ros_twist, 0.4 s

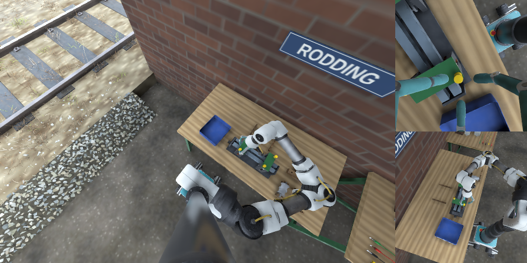R 392 -83 214, -3 5 -100, -50 86 6, 47, tips 0 -30 199, 26 15 200, -26 14 200. Base. Camera 22 27 1119, 29 22 -93, 61 -79 0

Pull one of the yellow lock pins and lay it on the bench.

twist: {linear: {x: 0.008, y: 0.004, z: -0.083}, angular: {x: 0.00, y: 0.00, z: 0.00}}
gripper: {position: 0.047}
thumb: {thumb_x: 0.000, thumb_y: 0.000, thumb_z: 0.000}
index: {index_x: 0.000, index_y: 0.000, index_z: 0.000}
middle: {middle_x: 0.000, middle_y: 0.000, middle_z: 0.000}
cmd_vel: {linear: {x: 0.000, y: -0.001}, angular: {z: 0.000}}
